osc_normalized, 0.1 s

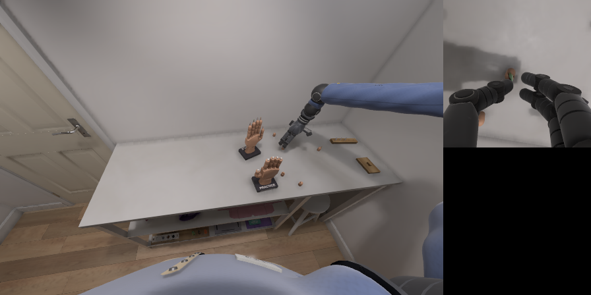R 810 -385 906, -8 28 -96, -69 67 26, 11, tips 0 -18 175, 15 16 178, -15 15 178. Base. Camera 136 -5 1609, 67 3 -75, 4 -100 0

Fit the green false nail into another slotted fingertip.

[-0.001, 0.000, 0.005, 0.000, 0.000, 0.000, 0.79, 0.000, 0.000, 0.000, 0.000, 0.000, 0.000, 0.000, 0.000, 0.000, 0.000, 0.000, 0.000]
